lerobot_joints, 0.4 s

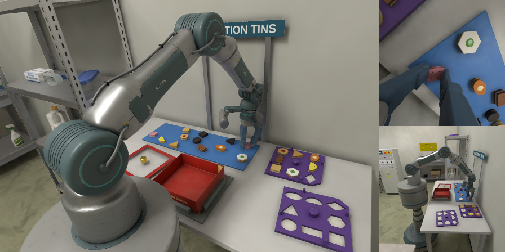R joints 21 60 78 6 46 -52, 629 -211 24, -5 10 -99, -44 89 11, 28. Torso joints 231. Base. Camera -234 -356 611, 80 37 -48, 36 -93 -11
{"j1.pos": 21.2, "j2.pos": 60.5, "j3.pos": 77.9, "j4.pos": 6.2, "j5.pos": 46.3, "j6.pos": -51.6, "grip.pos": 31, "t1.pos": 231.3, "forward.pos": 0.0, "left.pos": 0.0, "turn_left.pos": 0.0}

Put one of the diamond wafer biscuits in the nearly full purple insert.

{"j1.pos": 21.3, "j2.pos": 59.4, "j3.pos": 78.5, "j4.pos": 6.1, "j5.pos": 46.8, "j6.pos": -51.7, "grip.pos": 28, "t1.pos": 231.3, "forward.pos": 0.0, "left.pos": 0.0, "turn_left.pos": 0.0}
